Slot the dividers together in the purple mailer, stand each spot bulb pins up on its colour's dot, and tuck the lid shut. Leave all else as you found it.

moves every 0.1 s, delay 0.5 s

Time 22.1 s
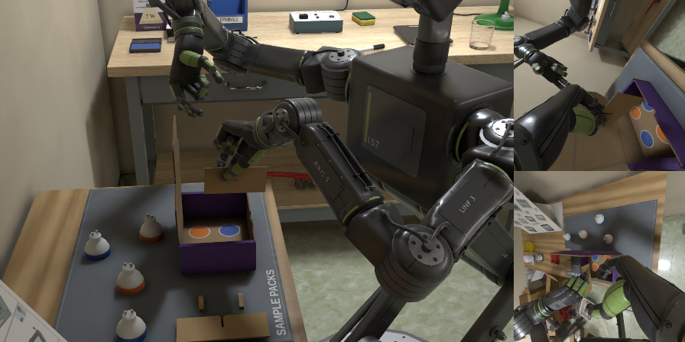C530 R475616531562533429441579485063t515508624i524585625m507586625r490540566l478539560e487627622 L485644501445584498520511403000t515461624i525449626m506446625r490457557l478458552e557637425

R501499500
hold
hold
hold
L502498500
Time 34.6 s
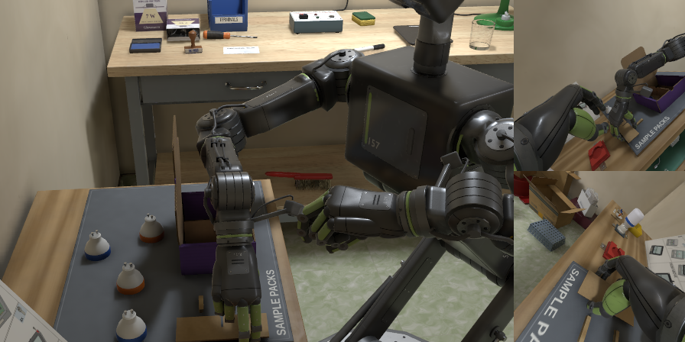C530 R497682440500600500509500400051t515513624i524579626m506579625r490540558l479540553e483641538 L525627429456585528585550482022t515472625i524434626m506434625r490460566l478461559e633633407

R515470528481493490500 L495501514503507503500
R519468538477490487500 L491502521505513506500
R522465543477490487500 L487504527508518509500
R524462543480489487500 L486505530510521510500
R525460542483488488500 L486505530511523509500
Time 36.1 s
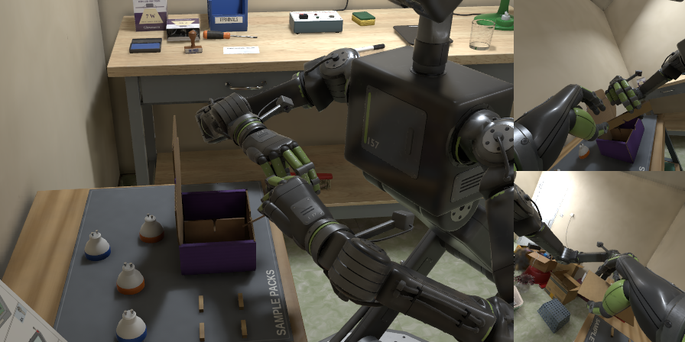C530 R522639478546573450527435429051t515513624i524579626m506579625r490542556l478541551e479655582 L513631456476559577546577456022t515472625i524434626m506434625r490460566l478461559e599659412

L498504506501501500500
L496509511502502500500
L495511513501502500500e495505504
L496509512t500493500i500506500m500505500
L497508512
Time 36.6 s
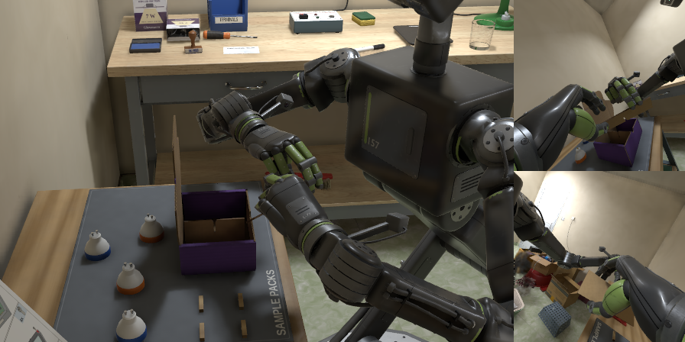C530 R523638478547573450527434430051t515513624i524579626m506579625r490542556l478541551e479656582 L512631457478559578545577455022t515472625i524434626m506434625r490460566l478461559e597659413

L498508511t500501500i500499500m500499500
L499504507m500497500
L500500503
hold
hold
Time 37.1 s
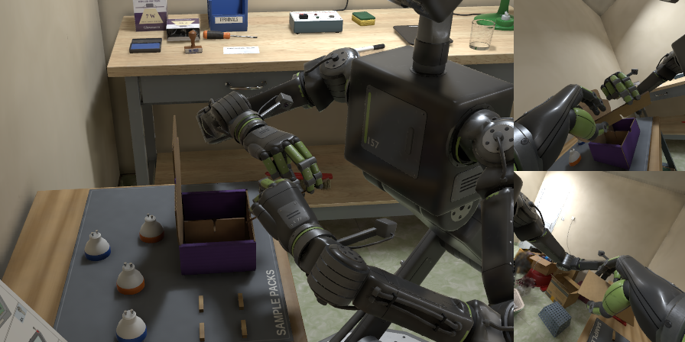C530 R522638478547573450527434430051t515513624i524579626m506579625r490542556l478541551e479656582 L510636462479557579544578455017t515469625i524437626m506436626r490460566l478461559e595662415

hold
Lt500493500i500506500m500505500
hold
Lt500493500i500506500m500506500
Lt500494500i500506500m500506500
Lt500494500i500506500m500506500
Lt500494500i500507500m500506500
Lt500495499i500506499m500506499
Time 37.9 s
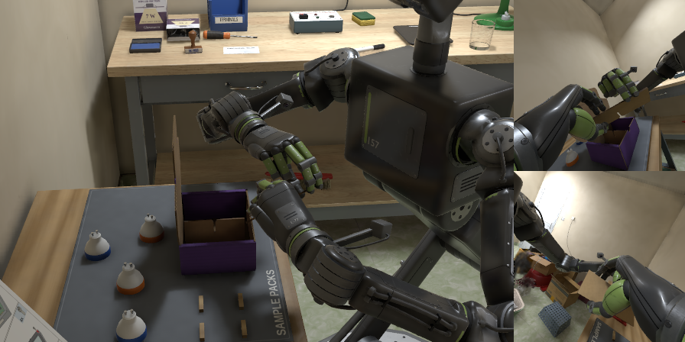C530 R522638478547573450527434430051t515513624i524579626m506579625r490542556l478541551e479656582 L509638464479557579544578455020t515470625i524436626m506436626r490460566l478461559e595663416

Lt501493497i499503498m500502498
Lt501486495i498505497m500504497r500499498l501500498
Lt502480492i497508496m500506496r500500497
Ll501499497
Rt500508499i499496499m501496499r500501500 Li498509496m499508496r500500497
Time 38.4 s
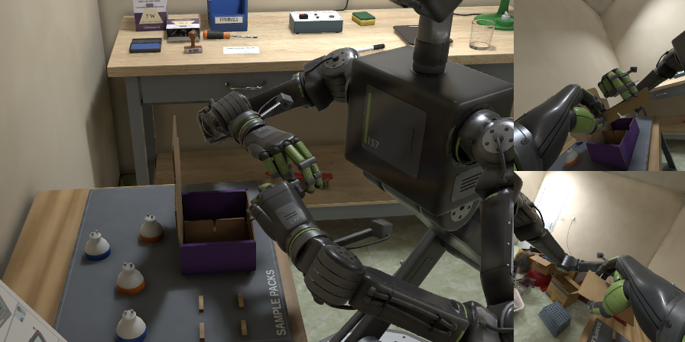C530 R522638478547573450527434430051t515513624i524579626m506579625r490542556l478541551e479656582 L509638464479558579544578455001t515461625i524445626m506445626r490460566l478461559e595663416

Rt500503500i500499500m500499500 Lt502483493r500500497l501500498
Rt500499500i500501500m500501500r500499500 Lr500500497l500500498
Rt500497500i500503500m499503500r500499500 Lr500500497l500500498
Rt500495500i500505500m500505500
Rt500494500i500507500m500506500r500500503l500500503 Lr500499497l500499498
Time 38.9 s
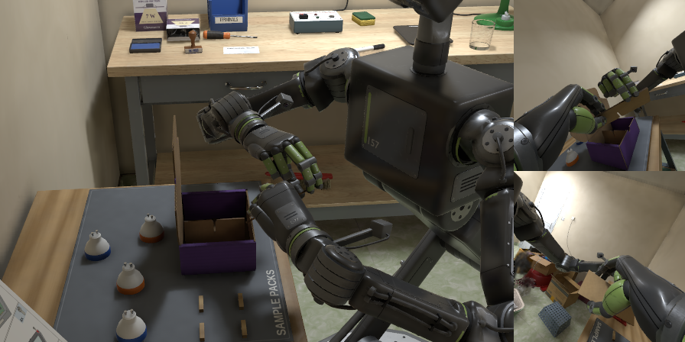C530 R522638478547573450527434430051t515514624i524579626m506579625r490542556l478541551e479656582 L509638464479558579544578455000t515458624i524445625m507445625r490460564l479461557e595663416

Rt500496500i500504500r500499504l500499503
Rr500499507l501498506
Rl500499504 Lr499499498l500499498
Rr500500504l500500503
Rr500500502l500500502
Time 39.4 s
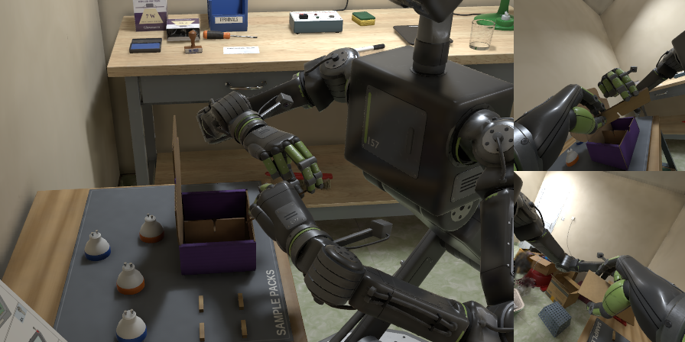C530 R522638478547573450527434430057t515510624i524583625m506582625r490542556l478541551e479656582 L509638464479558579544578455000t515458624i524446625m506446625r490460559l479460554e595663416

Rr500500502 Lr500498499
R500497502
R496491506l501500501
R491484511t500505500i500495500m500495500 L500499502
R487479514500500501500e495486510 L496501506498496497500
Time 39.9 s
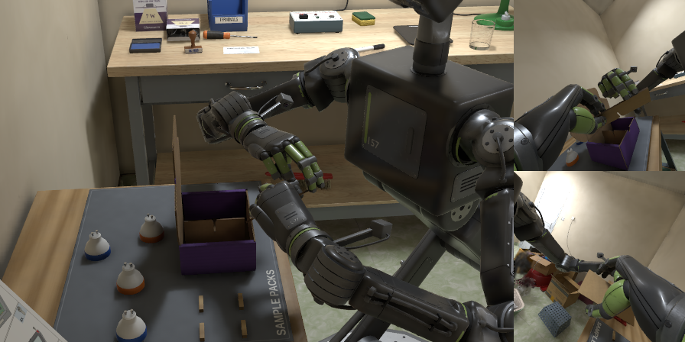C530 R522638478547573450527434430065t515506624i524587625m506587625r490540564l478540557e479656582 L509638464479558579544578455000t515458624i524446625m506445625r490458556l478458551e595663416

R483475515500501502500t500501500i501500500m500499500 L491502511495491494500
R476468516499502505500t501505500i500498500m500498500 L486503516492486491500
R469462515499503508500t500499500i500499500m500499500 L483504520490483488500
R462461512499504512500t500504500i499497500m500497500 L482504521490481487500
R457462508499506515500t500499500i500499500m500499500 L482504521490480487500
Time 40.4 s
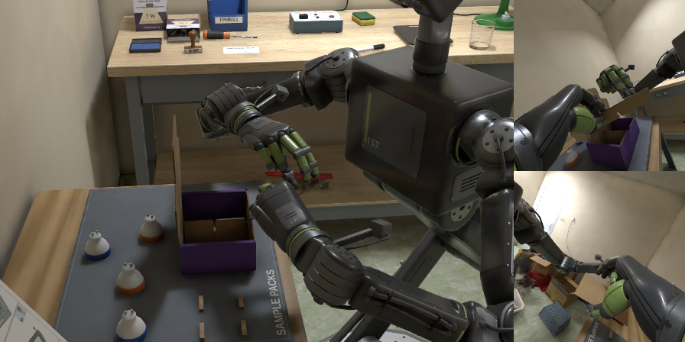C530 R520634481547573450527434430061t515509624i524584625m506584625r490540566l479539559e479654584 L509638465479558579545577455000t515458624i524446625m506445625r490457556l478458551e594663416

R453468505500506517500t500501500 L482505521490480487500
R449474504501506518500t500499500i500501500m500501500 L482505521489480486500
R446483504502506519500 L482504521489480486500
R444492504504506519500e498478498 L482504520489480487500
R445504503505506518500 L482504520489480487500
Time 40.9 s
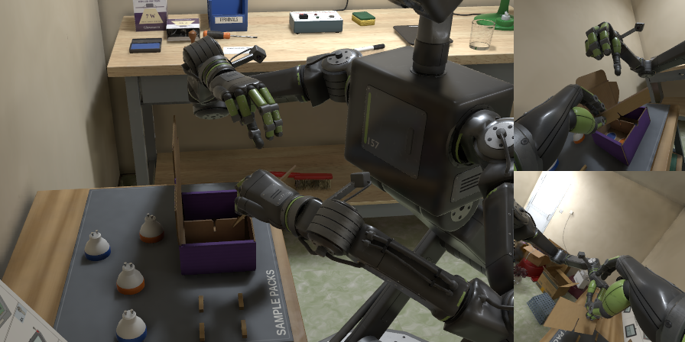C530 R502616488533578447533438429055t515512624i523581625m506581625r490540566l479540559e475642588 L500642473473574561571558461000t515458624i524446625m506445625r490457556l478458551e594654411

R446513504506505517500 L482504520488480487500
R449524504508504515500 L483506519488480487500
R453529504508503513500 L485506517488482487500e454473532
R458537503509502511500 L489508514490487490500e466479527
R462542503509502510500 L494509509493491493500
